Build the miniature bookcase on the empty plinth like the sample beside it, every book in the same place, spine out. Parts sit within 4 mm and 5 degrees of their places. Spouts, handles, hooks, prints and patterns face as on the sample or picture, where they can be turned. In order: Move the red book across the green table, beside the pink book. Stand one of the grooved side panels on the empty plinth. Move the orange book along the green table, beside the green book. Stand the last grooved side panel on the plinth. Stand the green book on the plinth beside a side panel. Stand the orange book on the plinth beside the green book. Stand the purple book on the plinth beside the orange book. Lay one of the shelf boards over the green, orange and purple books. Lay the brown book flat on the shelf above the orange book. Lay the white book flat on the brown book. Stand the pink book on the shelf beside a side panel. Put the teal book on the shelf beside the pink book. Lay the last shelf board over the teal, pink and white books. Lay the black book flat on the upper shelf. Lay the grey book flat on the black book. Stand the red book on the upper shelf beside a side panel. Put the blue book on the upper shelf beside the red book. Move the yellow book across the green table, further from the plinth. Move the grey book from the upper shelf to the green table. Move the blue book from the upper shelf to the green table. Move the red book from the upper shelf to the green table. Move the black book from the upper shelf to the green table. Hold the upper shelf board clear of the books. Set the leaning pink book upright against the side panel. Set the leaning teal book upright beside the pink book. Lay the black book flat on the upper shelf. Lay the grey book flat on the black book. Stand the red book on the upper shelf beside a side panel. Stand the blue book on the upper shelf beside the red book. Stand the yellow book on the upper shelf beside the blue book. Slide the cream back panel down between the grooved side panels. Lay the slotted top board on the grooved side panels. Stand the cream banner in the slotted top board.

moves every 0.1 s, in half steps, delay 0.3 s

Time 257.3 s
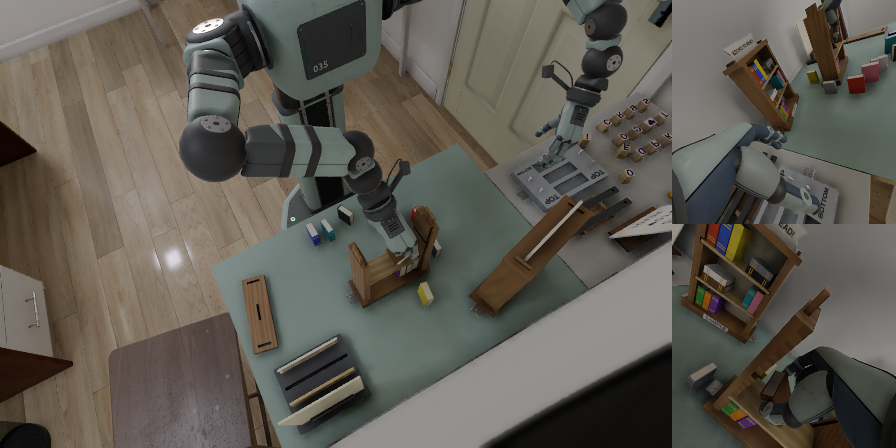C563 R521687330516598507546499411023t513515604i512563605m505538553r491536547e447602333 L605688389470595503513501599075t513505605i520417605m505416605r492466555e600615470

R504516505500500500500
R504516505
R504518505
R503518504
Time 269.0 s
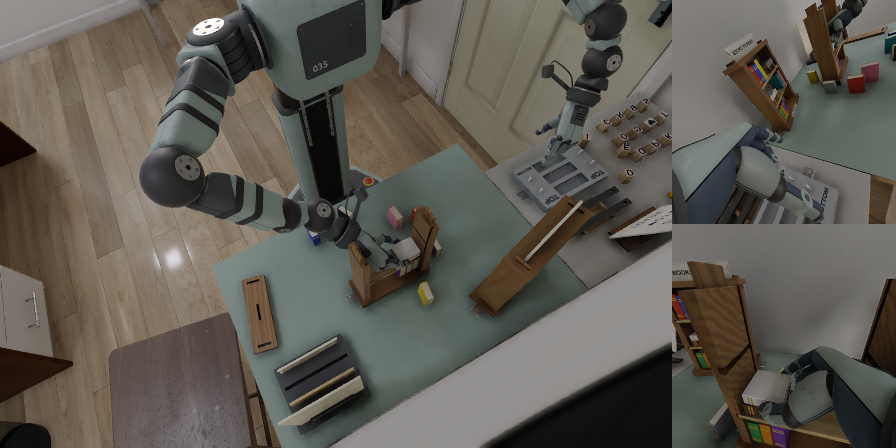C563 R519692328574562524532499405024t514514605i513562605m505537553r491535547e428614330 L605688389470595503513501599060t513510604i514411604m505462571r492466555e600615470

Rt500499500i500499500 Lt500494501i500506501
Ri500501500 Lt500490501i500509501
Lt500489500i500510500
Rt500499500i500501500 Li500505500
Ri500501500 Li500505500
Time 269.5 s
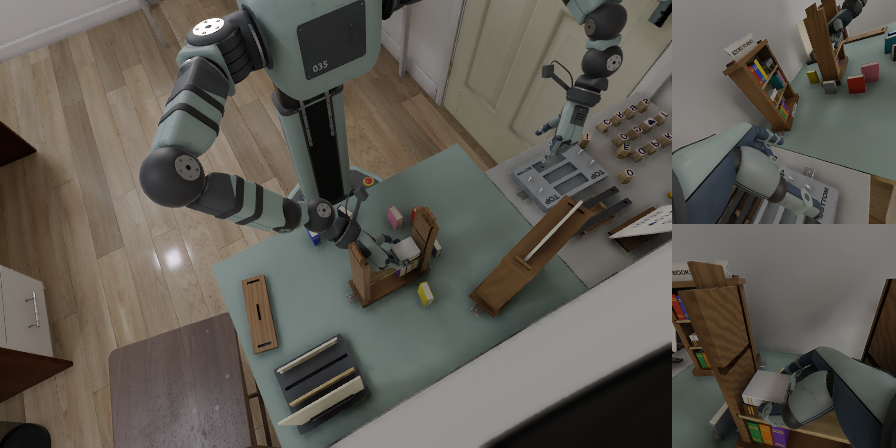C563 R519692328574562524532499405025t514513605i513563605m505537553r491535547e428614330 L605688389470595503513501599057t513508604i513414605m505463563r492466555e600615470

Rt500495500i500505500 Lt500496500i500504500
Rt499493500i500509500m500499504r500499504 Lt500490500i500511500m500500498r500500499
Rm500500505r500498505 Lt500497500i500502500m500500499r499500500
Rt499497500m500500505r500499506 Lt500501500i500499500m500500501
Rm500500505r500499505 Lm500500501r500500501
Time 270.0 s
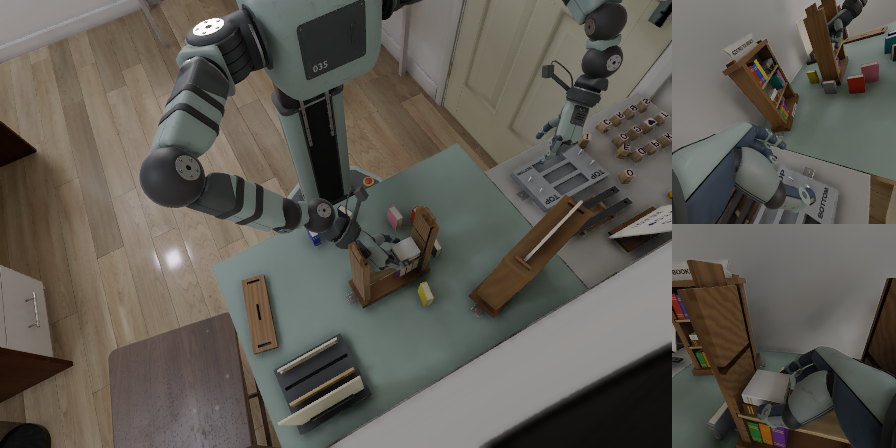C563 R519692328574562524532499405028t514511605i513565606m505537553r491535547e428614330 L605688389470595503513501599041t513497604i513424605m505463563r492466555e600615470

Rm500500505r500500503
R497492501r500500502 L491498500
R496482500 L479500496500496500500
R491474504499500502500 L458502489500490500500
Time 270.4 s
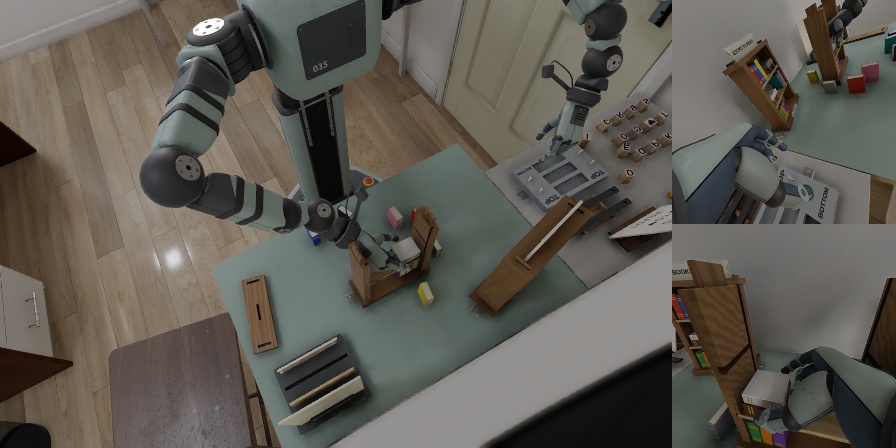C563 R519692328574562524532499405038t513505605i513573606m505537558r491534553e428614330 L605688389470595503513501599035t513493604i513428605m505463562r491466555e600615470

R484470514500496504500 L435504482501486498500
R474466529499490511500 L410506473501482498500
R460466547499484520500 L391510466501478498500
R446464560498478526500 L382512463501474498500
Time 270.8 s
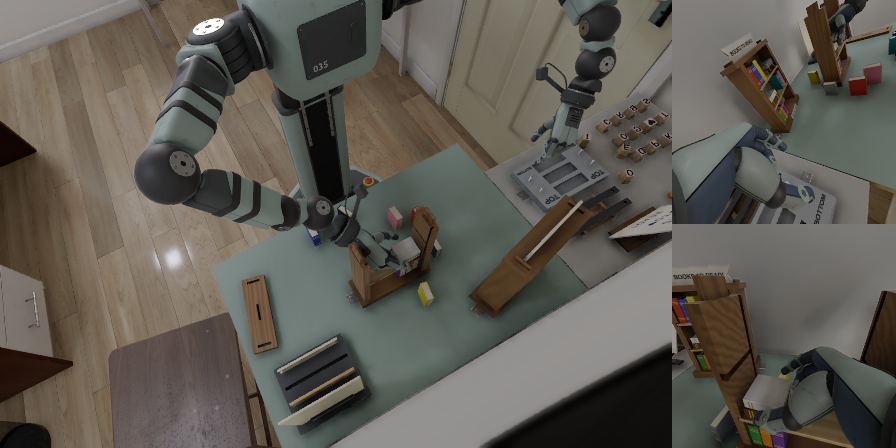C563 R518690328574562524532499405038t513505605i513573606m505537562r491534555e426611330 L602688388469595503511501599037t513495604i513427605m505463562r492466556e600615471

R434464565498474530500 L382510463499474497500
R426472551496470529500e452432536 L381512460500474496500
R421484526492470523500 L382512458502472496500
R416500492489470517500 L384512459502472496500e490484350
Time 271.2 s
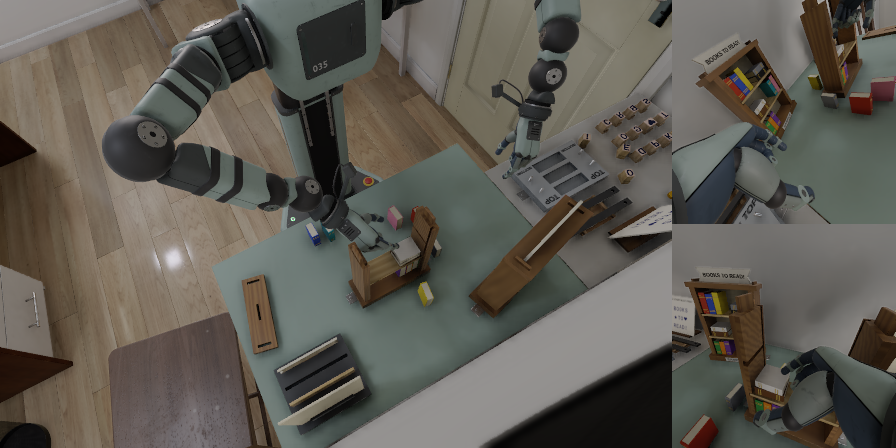C563 R510682337562572531542503409038t513505605i513573606m505537562r491534555e421598334 L579691380471596499494499600037t513495604i513427605m505463562r492466556e601615468

R411512463487470511500 L384512462499474497500e470488333
R414516444486472506500 L391510468498476499500e444488326
R419518439485474503500 L393508471497476501500e417498326
R420518438487476504500 L398512474496478503500
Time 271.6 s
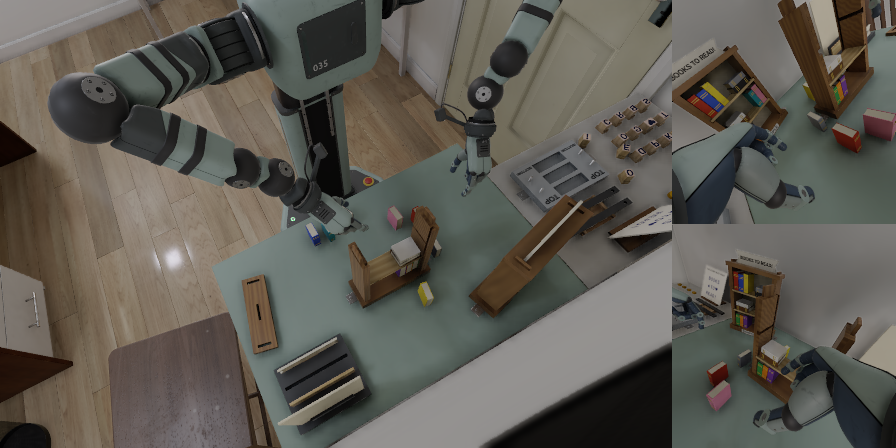C563 R495678344542583537558507419038t513505605i513573606m505537562r491534555e407588342 L556693373473596495476498597037t513495604i513427605m505463562r492466556e601611442

R417516434487478504500 L410520478495480504500
R416514431486478506500 L430526484495484504500
R416512431487478507500 L459528492
R420508433487478507500 L485524499499496502500
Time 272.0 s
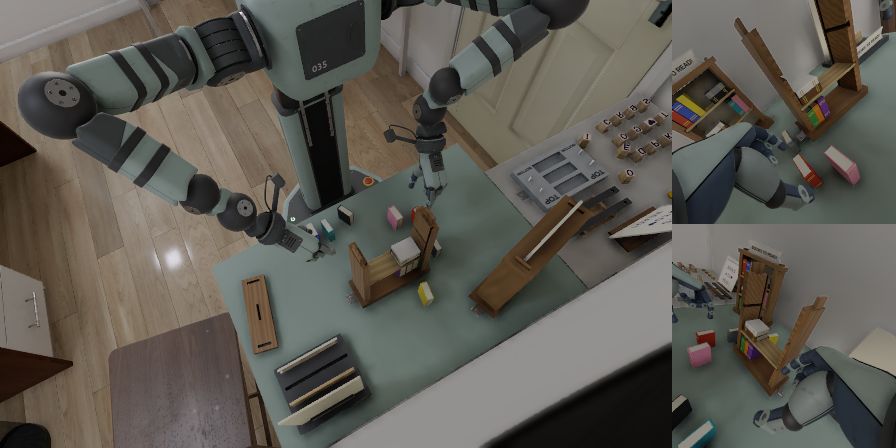C563 R476682331531588535573502432038t513505605i513573606m505537562r491534555e393592348 L533696365476596490459499591037t513495604i513427605m505463562r492466556e584610405

R432506444487482507500 L498514504
R443506454490486506500
R459504470494490503500 L501500503
R475502483496494503500
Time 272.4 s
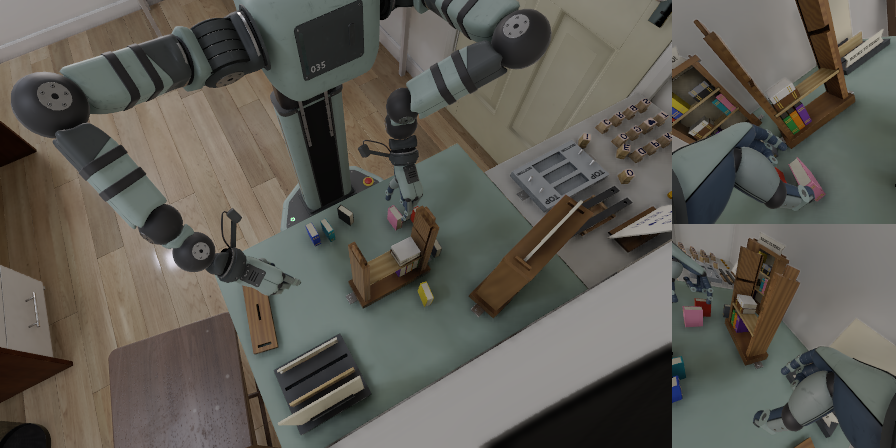C563 R454686313520593530585499447038t513505605i513573606m505537562r491534555e390593350 L520702361475596485451500587037t513495604i513427605m505463562r492466556e569615391

R489498494
R500496500
hold
hold
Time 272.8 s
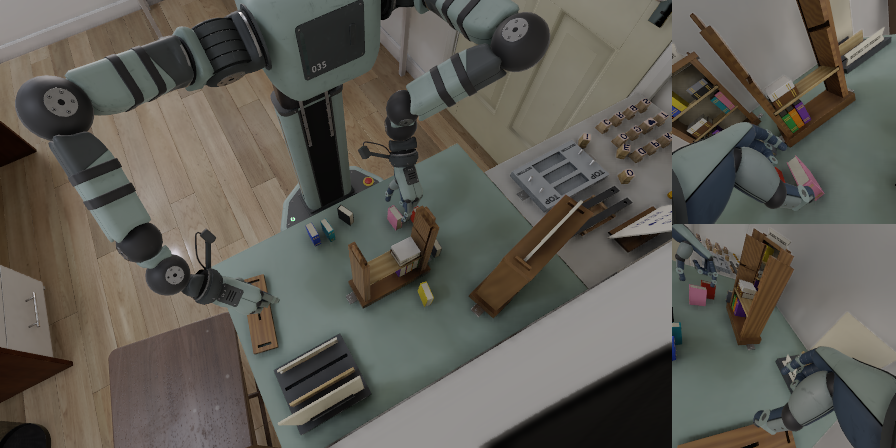C563 R444687305515595526589499454038t513505605i513573606m505537562r491534555e391594349 L520703361475596485451500587037t513495604i513427605m505463562r492466556e568615391

hold
hold
R503498504 L501498503
R504498505
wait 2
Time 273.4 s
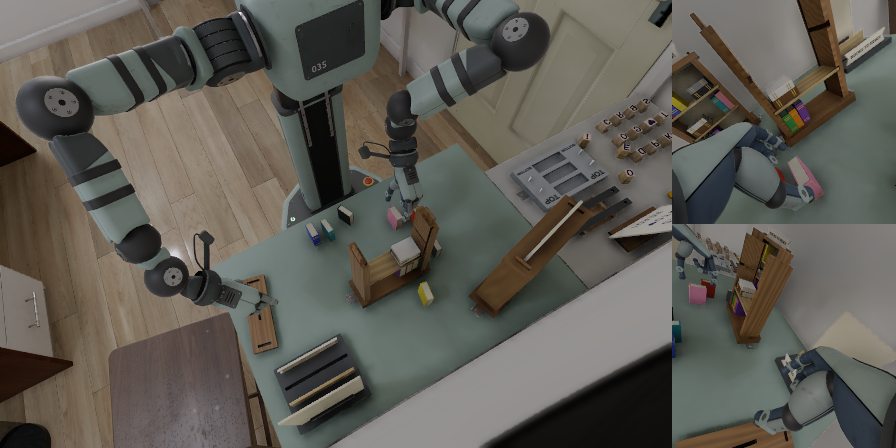C563 R444687305515595526589499454038t513505605i513573606m505537562r491534555e391594349 L520703361475596485451500587037t513495604i513427605m505463562r492466556e568615391

hold
L500506504
L502514505
L503522504
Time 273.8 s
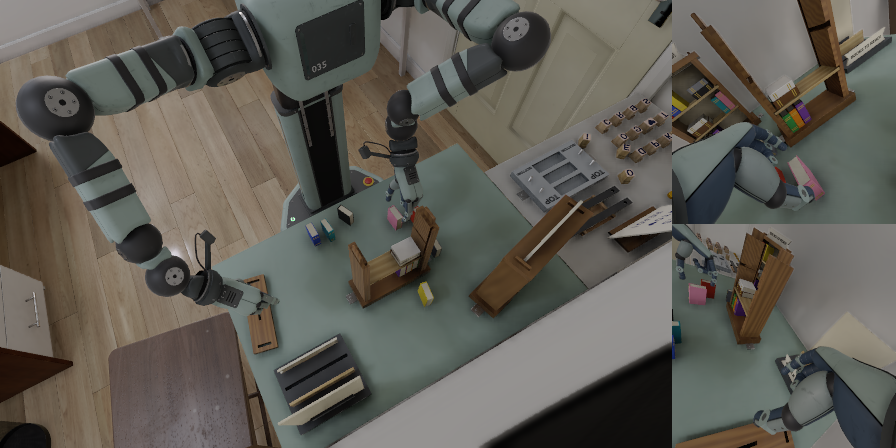C563 R445687305515595526589499454038t513505605i513573606m505537562r491534555e391594349 L520703361474596485451500587037t513495604i513427605m505463562r492466556e569615391

L501528503e510530507
L501526503e511526506
L501518503e505514503
hold
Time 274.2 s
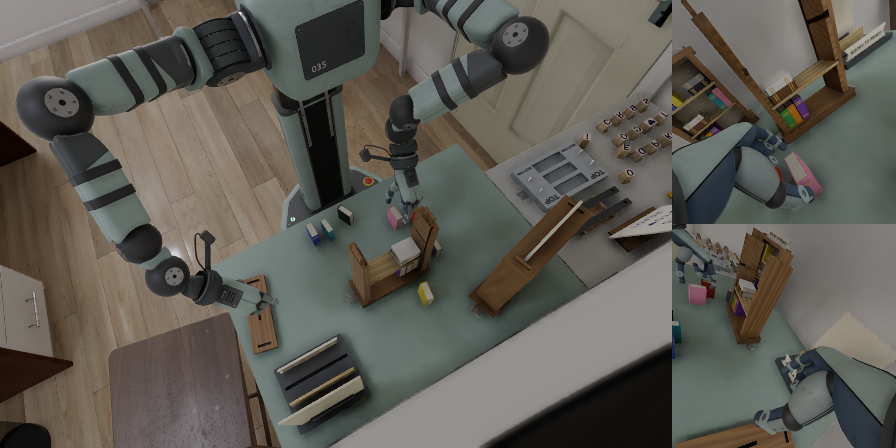C563 R445687305515595526589499454038t513505605i513573606m505537562r491534555e391594349 L520707362475596485451500587037t513495604i513427605m505463562r492466556e569617392

hold
hold
Lt500495500i500504500
Lt500494500i500506500
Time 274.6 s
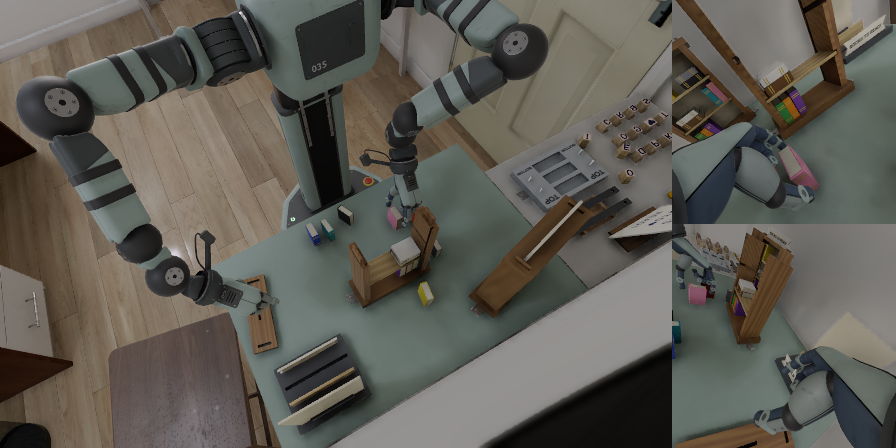C563 R445687305515595526589499454038t513505605i513573606m505537562r491534555e391594349 L520711362474596485451500587037t513495604i513427605m505463562r492466556e570621392

Lt500494500
Lt500495500i500505500
Lt500496500i500505500
Li500505500
Lt500496500i500505500
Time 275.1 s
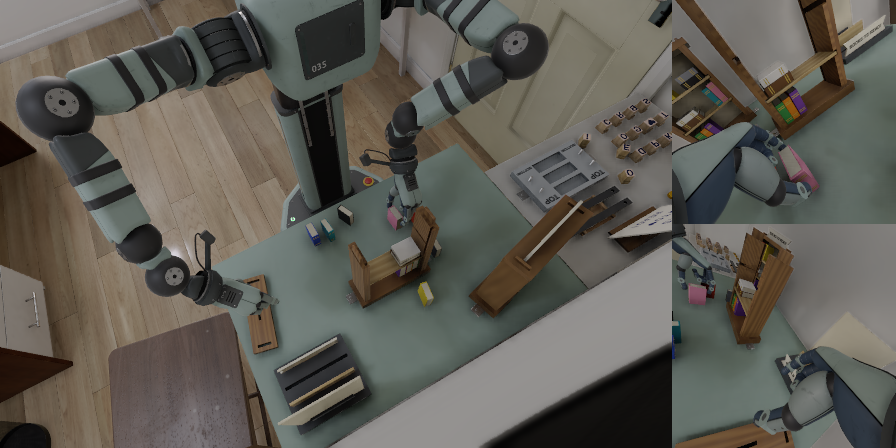C563 R445687305515595526589499454038t513505605i513573606m505537562r491534555e391594349 L520710362474596485451500587030t513490604i513432605m505463562r492466556e570621392

Lt500499500i500501500
Lt500494499i500505499m500500499r500500499
Lt500489498i501510498m500500497r500500497
Lt500487498i501512498
Lt500487498i501513498m500500497
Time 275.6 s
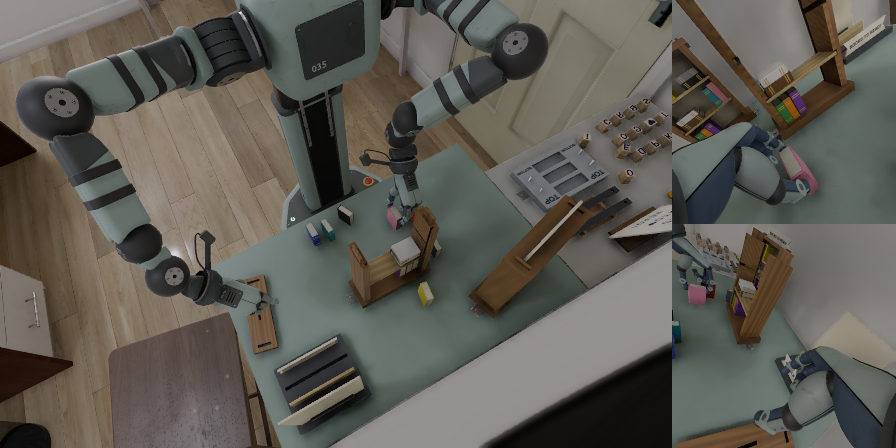C563 R445687305515595526589499454038t513505605i513573606m505537562r491534555e391594349 L520710362474596485451500587025t513487604i513436605m505463562r492466556e570621392

L501494503t501487498m500500497r500500498
L499482502r500500498
L494466495m500500497r500500498
L483452480499502502500
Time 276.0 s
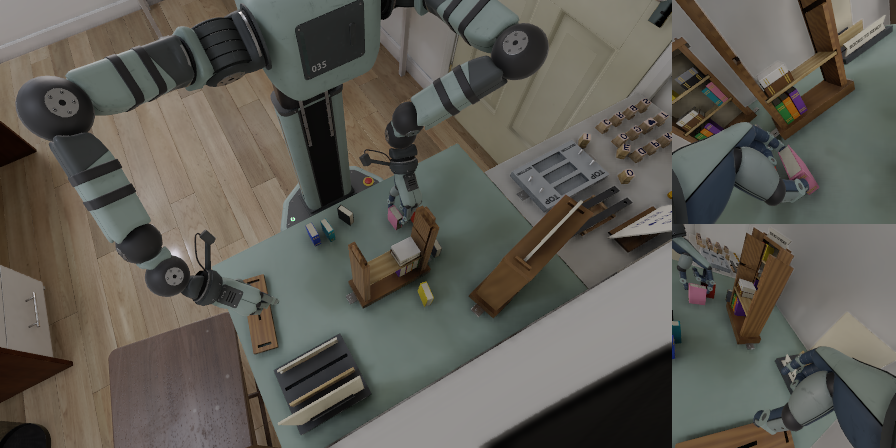C563 R445687305515595526589499454038t513505605i513573606m505537562r491534555e391594349 L520710362474596485451500587023t513486604i513437605m505463559r492466553e570621392

L472440463499504502500m500500498r500500498
L462430444499506502500m500500498
L457428430
L457432419498504499500m500500498r500499498
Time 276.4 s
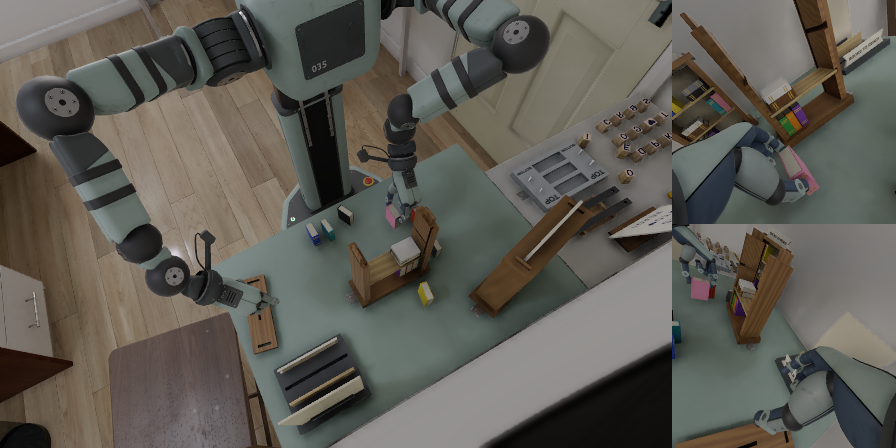C563 R445687305515595526589499454038t513505605i513573606m505537562r491534555e391594349 L519704359474595485451500587023t513486604i513437605m505463556r492466551e569617391

L462444413e466478487
L468454406500500500500
L474468412
L478486425m500499499r500499499
